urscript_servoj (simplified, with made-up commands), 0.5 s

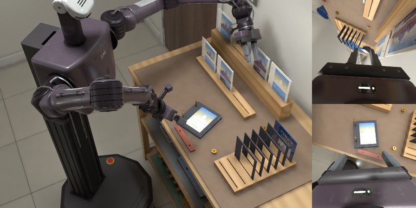R joints 123 6 -132 122 -18 -14 -56, 384 102 153, 25 50 -83, 94 -32 9, 110. L joints 82 69 -71 63 -70 32 64, 612 431 266, 47 -58 -67, 53 79 -31, 36. Torso joints 764. Base. Camera 874 -925 1498, -32 59 -74, 90 42 -6
right: servoj([2.1475, 0.1006, -2.2982, 2.1270, -0.3137, -0.2397, -0.9711])
right: rq_move(0)
left: servoj([1.4310, 1.2044, -1.2429, 1.0969, -1.2221, 0.5551, 1.1239])
left: rq_move(171)
set_torso([0.764])
set_base([0.000, 0.000, 0.0000])

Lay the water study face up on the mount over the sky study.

right: servoj([2.1447, 0.0981, -2.2990, 2.1267, -0.3129, -0.2434, -0.9715])
left: servoj([1.6652, 0.8884, -1.5151, 0.5467, -1.2422, 0.5824, 0.6617])
set_torso([0.765])
set_base([0.000, 0.000, 0.0002])
